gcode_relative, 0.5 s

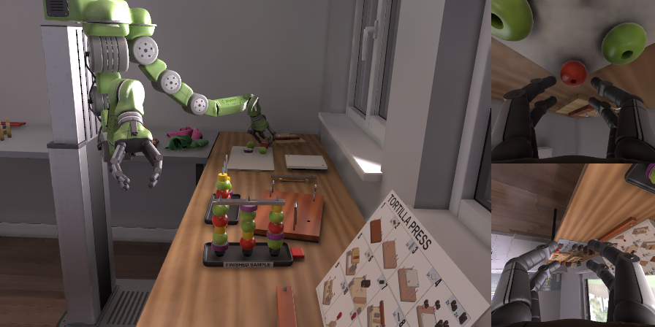R 274 -608 248, 26 -64 -72, 93 38 0, 44, tips 18 -30 147, 18 30 147, -18 30 146, -18 -30 147. L 619 618 56, 36 39 -85, -73 69 1, 52, tips 19 34 147, 18 -34 147, -18 -35 147, -18 35 147. Base. Camera 537 -1549 585, -1 96 -29, 100 2 2

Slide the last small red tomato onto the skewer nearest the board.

T1 G91 G1 X0.0 Y0.0 Z0.0 A0.0 B0.0 C0.0 S44.3
T2 G91 G1 X0.5 Y0.4 Z-10.6 A-0.1 B0.2 C0.0 S53.2
